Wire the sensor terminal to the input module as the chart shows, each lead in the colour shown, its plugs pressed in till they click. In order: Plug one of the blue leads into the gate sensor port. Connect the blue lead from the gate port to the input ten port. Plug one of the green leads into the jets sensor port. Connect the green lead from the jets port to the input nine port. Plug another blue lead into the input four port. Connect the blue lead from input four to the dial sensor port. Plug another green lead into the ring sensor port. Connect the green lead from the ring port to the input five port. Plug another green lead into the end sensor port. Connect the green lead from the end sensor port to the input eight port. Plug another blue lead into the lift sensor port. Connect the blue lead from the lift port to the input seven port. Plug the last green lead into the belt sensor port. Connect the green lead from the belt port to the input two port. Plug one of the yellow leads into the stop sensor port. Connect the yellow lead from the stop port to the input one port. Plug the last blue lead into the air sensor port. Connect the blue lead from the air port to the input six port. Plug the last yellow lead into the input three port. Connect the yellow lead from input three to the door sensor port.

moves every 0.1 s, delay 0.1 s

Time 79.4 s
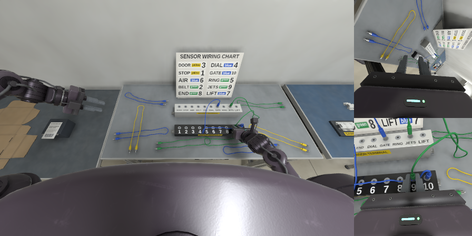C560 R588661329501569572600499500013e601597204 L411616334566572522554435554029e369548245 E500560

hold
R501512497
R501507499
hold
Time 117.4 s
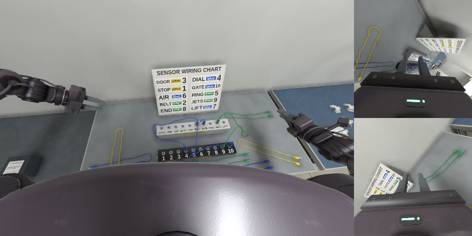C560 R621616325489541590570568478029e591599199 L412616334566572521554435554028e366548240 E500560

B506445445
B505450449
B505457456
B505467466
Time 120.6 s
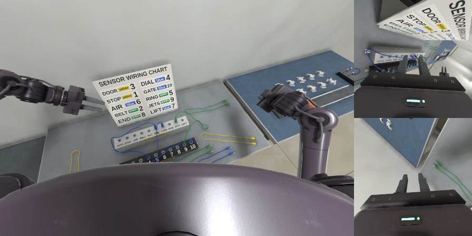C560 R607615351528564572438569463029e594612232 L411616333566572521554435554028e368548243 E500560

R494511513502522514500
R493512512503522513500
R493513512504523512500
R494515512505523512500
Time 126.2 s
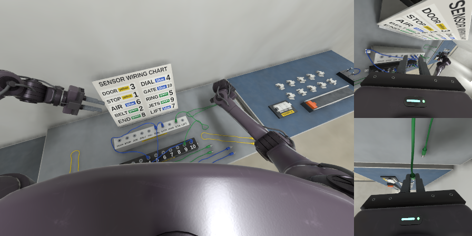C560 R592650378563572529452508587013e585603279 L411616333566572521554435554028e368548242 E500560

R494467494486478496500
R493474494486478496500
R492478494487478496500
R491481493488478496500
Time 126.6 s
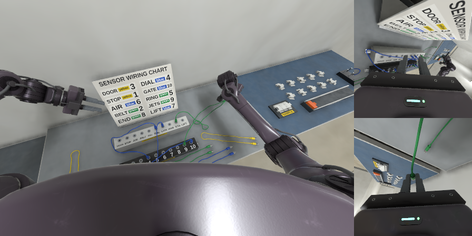C560 R589637376557575534427527562013e592602275 L411616333566572521554435554028e368548243 E500560

R490484492488477496500
R489485493489477495500
R489487493490477494500
R489489492490477494500
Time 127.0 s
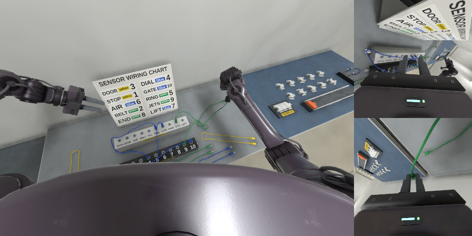C560 R583629373549578540413543522013e592605269 L411616333566572521554435554028e368548243 E500560

R488490492490477494500
R487490492491477494500
R486491492491477494500
R485492491492477493500
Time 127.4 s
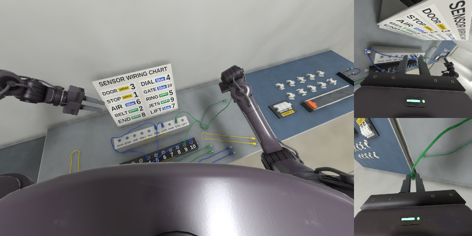C560 R578625370542579544415551488013e590608266 L411616333566572521554435554028e368548243 E500560

R485493491493476493500
R485494491493476493500
R484494491493476492500
R484495490494476492500
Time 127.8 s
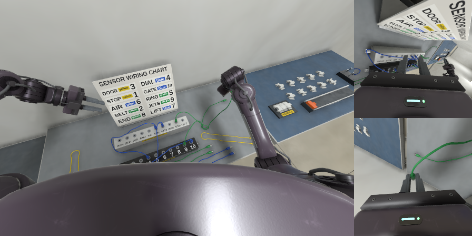C560 R570622366533581549432557453013e584613262 L411616333566572521554435554028e368548243 E500560

R483496490494477492500
R482496490495477491500
R482497490496476491500
R481498490496476491500
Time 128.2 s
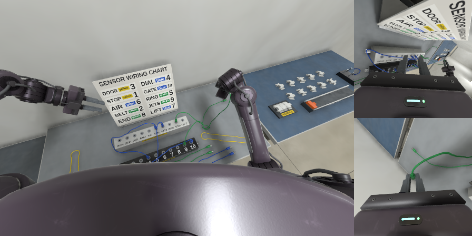C560 R562621362526581553463559428013e579616259 L411616333566572521554435554028e368548243 E500560

R480498489496476491500
R480498489497476491500
R480499489498476491500
R479500489498476490500
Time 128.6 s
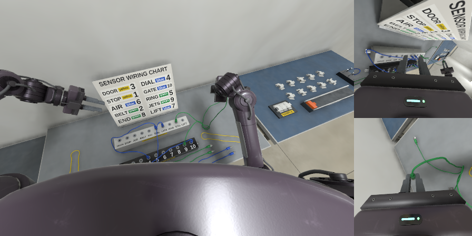C560 R552620358515581557505557418013e571619254 L411616333566572521554435554028e368548243 E500560

R478501489498477490500
R477501488499477490500
R477501488500476490500
R476502488501476490500
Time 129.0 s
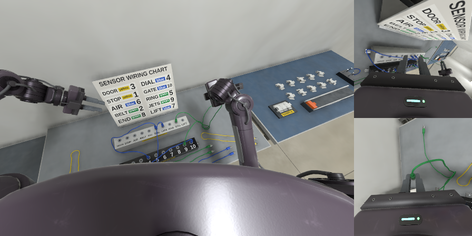C560 R542621354508580560539553424013e568621252 L411616333566572521554435554028e368548243 E500560

R475503487501476489500
R475504487501477489500
R475505487502477489500
R473505487503477489500
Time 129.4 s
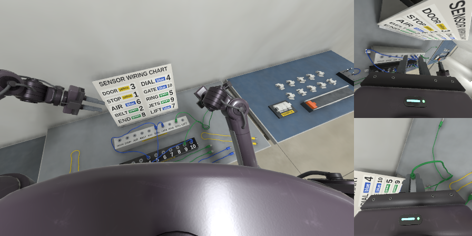C560 R531622349499578562571544445013e568621249 L411616333566572521554435554028e369548243 E500560

R472506487503477489500
R471507486503477489500
R470508486504477489500
R468510486505477489500
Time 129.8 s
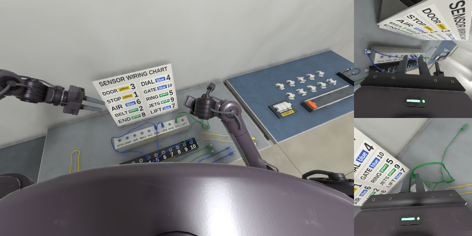C560 R516626342490575565594529482013e581616256 L411616333566572521554435554028e369548243 E500560

R467512485505477489500
R467516484505478489500e528465542
R466519484506479489500e520464541
R467522484506481490500e508468539
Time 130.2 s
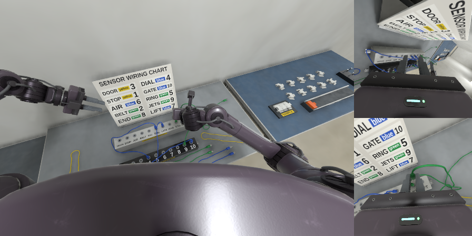C560 R500633336481573566598511516013e594601274 L411616333566572521554435554028e368548243 E500560

R469527485505484492500e496470539
R474530488504488494500e488474536
R484528493e487482527
R493521496501498500500e490491515
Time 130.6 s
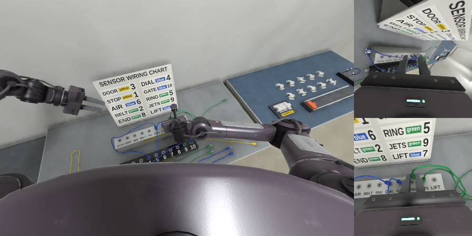C560 R490645331477571566594500533013e592592286 L411616333566572521554435554028e369548243 E500560

R499510498
hold
R501499498500500500500
hold
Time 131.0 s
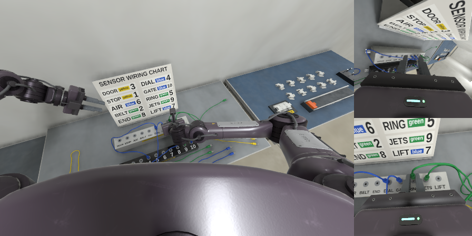C560 R489649331476571566594500534013e590589290 L411616333566572521554435554028e368548243 E500560

R500501499
R500506499
R501508498
R501507499
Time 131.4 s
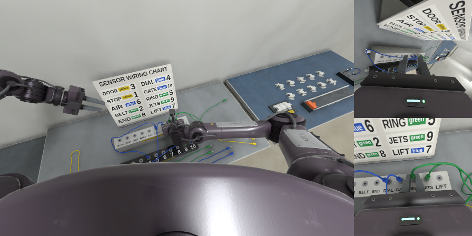C560 R488651330476571566594500534013e589588291 L411616333566572521554435554028e369548243 E500560

R501506500
R502507498
R501507498
R501509497
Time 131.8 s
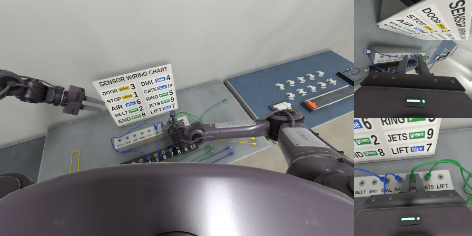C560 R488653331476570567594500534013e588587293 L411616333566572522554435554028e368548243 E500560

R502511497
R502512496
R502512496
R502511495
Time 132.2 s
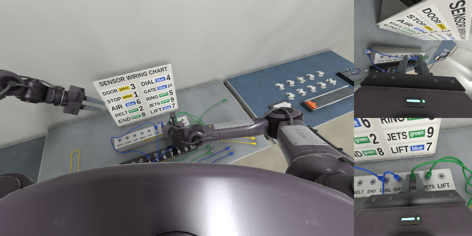C560 R488655331476569568594500533013e587586295 L411616333566572521554435554028e368548243 E500560

R502510496
R501505497
R501501498
hold
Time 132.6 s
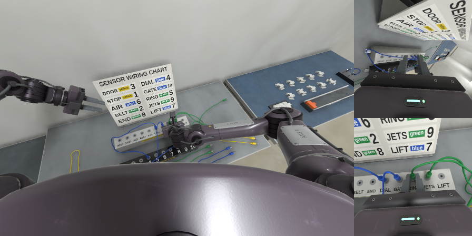C560 R488654331476570567594500533013e588587293 L411616333566572521554435554028e369548243 E500560

hold
hold
hold
hold
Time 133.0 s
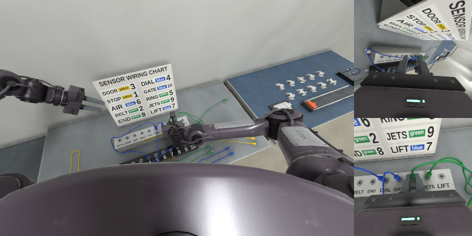C560 R489654330476570567594500534013e588587293 L411616333566572521554435554028e369548243 E500560

hold
hold
hold
hold
R501501498500500500516
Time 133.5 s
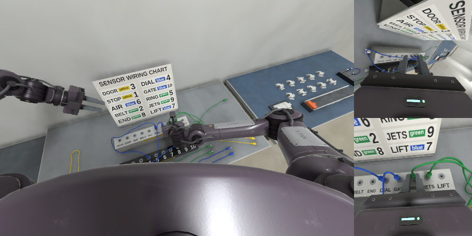C560 R489654330476570567594500534013e588587293 L411616333566572521554435554028e369548243 E500560

hold
hold
hold
hold
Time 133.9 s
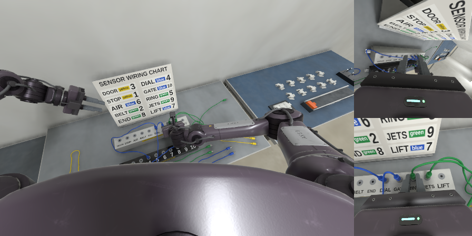C560 R489655330476570567594500534028e588587293 L411616333566572521554435554028e369548243 E500560

hold
hold
Re496491508
Re490481517
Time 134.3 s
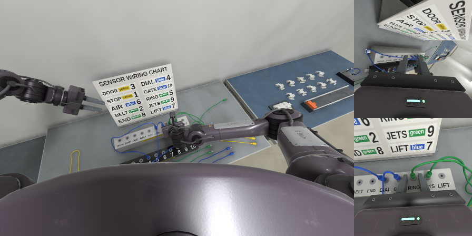C560 R488655330476570567594500534029e587585295 L411616333566572521554435554028e368548243 E500560

Re487477520
Re485477519
Re483477517
Re482477516
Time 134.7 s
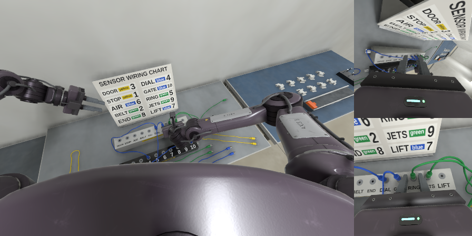C560 R489655330476570567594500534029e581574303 L411616333566572521554435554028e369548243 E500560

R501499498e478475516
Re474473515
Re472473513
R501499499e470473510
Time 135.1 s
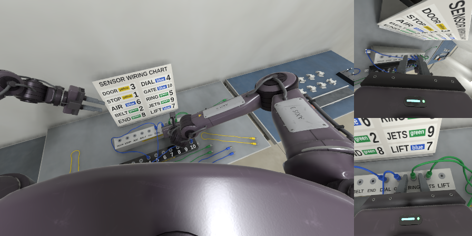C560 R488655330476570567594500534029e573565309 L411616333566572521554435554028e369548243 E500560

R504489492e486481506
R507476484e509496500
R510463487499501500500e523503496
R511454497499502501500e525501495
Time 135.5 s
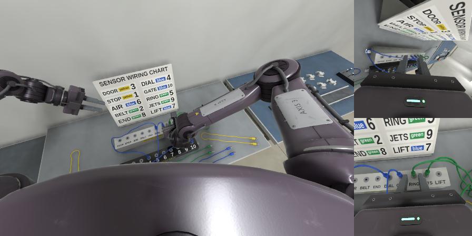C560 R491645326476571566594500534029e571557310 L411616333566572521554435554028e369548243 E500560

R514452511497509505500e524500494
R517454522495516509500e519491495
R519462527494520511500e516488496
R519470527494523512500e511486498
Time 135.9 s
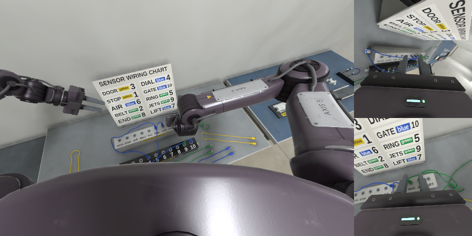C560 R496627332480572566598511518029e579555309 L411616333566572521554435554028e368548243 E500560

R519477525494524513500e507479499
R519481524495524513500e504473499
R519485522496524513500e502471498
R519487521496524513500e502472497
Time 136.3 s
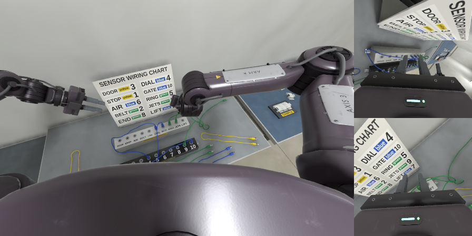C560 R505618344489575565593530481029e583547308 L411617333566572521554435554028e369548243 E500560

R519488521496523513500e502478497
R519489521497523512500e501482497
R520492519498524512500e499486498
R519493518498524512500e501492498
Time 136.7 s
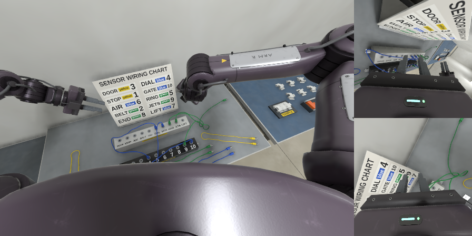C560 R513613353498577564573545448029e584536306 L411616333566572521554435554028e369548243 E500560

R519494517499524512500e499493499
R520495517500524512500e498493499
R520495517500524512500e499495499
R520497516500524512500e499498500
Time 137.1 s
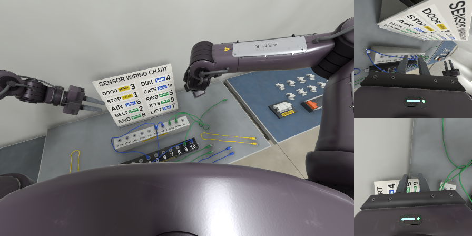C560 R521611362507578562539555426029e585531305 L411616333566572521554435554028e369548242 E500560

R520498515501525511500e498500501
R521498514502525511500
R520499513502524511500
R520501513503524511500
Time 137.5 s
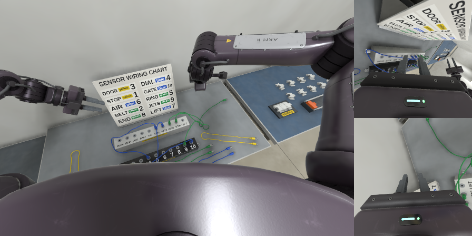C560 R530610369516580559499559420029e585532305 L411616333566572521554435554028e369548242 E500560

R521501513504524511500
R521501513504525510500
R521503512505525510500
R521504511505524510500
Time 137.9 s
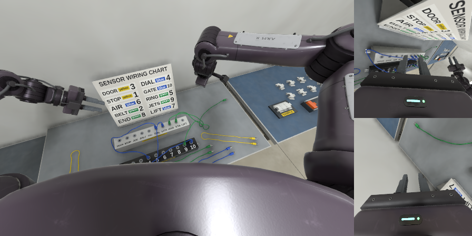C560 R539612376526580555455560434029e585536306 L411616333566572521554435554028e368548242 E500560

R522504510506524510500
R522504510507524509500e495505503
R522506509507524509500
R521506509507524509500
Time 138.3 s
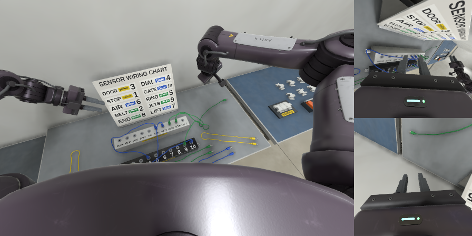C560 R548614380533579552430557458029e585538306 L411616333566572521554435554028e368548242 E500560

R522508509508524509500
R523509508509524508500
R523510507509524508500
R523510506509524508500
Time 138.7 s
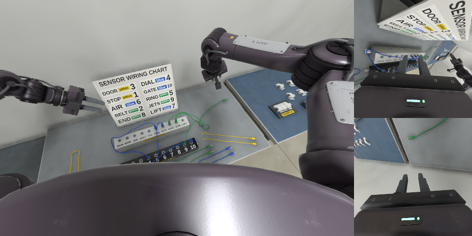C560 R559619385542577547412548500029e584544307 L411616333566572521554435554028e368548242 E500560

R523511506510523508500
R523513505511523507500
R525516504512524507500
R525517504512523507500e494513501
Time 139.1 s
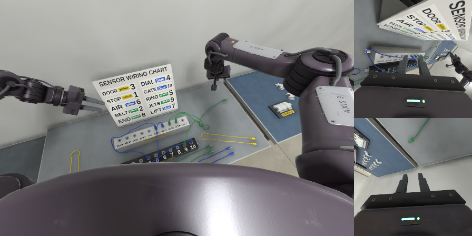C560 R567624388549576543414537534029e583548307 L411616333566572521554435554028e368548242 E500560

R525519503512523507500e494512502
R525522502513523506500
R526527501513522505500
R527532501513522506500e494527498
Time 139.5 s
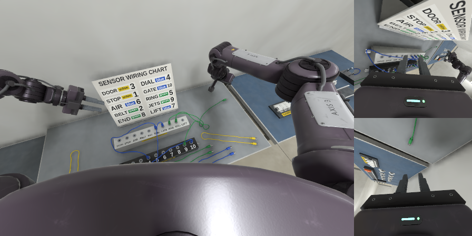C560 R578633389557573538430519569029e581554308 L411616333566572521554435554028e368548242 E500560

R527540499513520505500e497538493
R525548497511516504500e497543490
R519547496507510502500e494538490
R510539497e491529492
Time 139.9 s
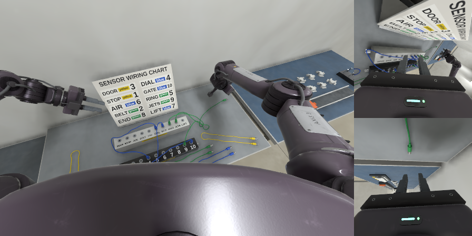C560 R589652390562571533451501587029e580569305 L411616333566572521554435554028e368548242 E500560

R504523498501500500500e493517495
R501508498
R500500499
hold
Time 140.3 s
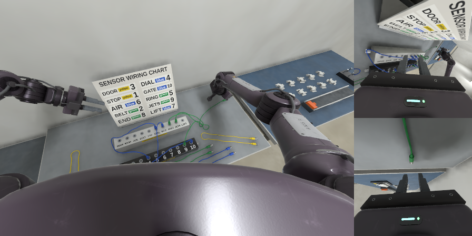C560 R591661389563570533453500588029e579577302 L411616333566572521554435554028e368548242 E500560

hold
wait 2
R500498498
hold
R501499498
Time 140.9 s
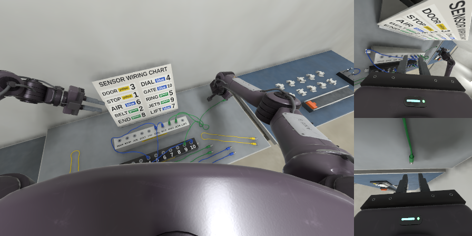C560 R590661389562571534452500588029e579577302 L411616333566572521554435554028e368548242 E500560

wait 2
R499512497500506500496e478511502
R497525496500511500500
R497526495500508500500
R499518497
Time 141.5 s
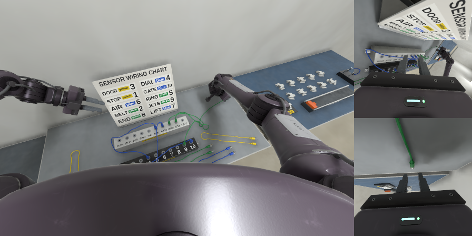C560 R590667389565571528460500592029e570581303 L411616333566572521554435554028e368548242 E500560

R501512497e487508497
R502509497e493507497
R503505497e494505498
Re495503499
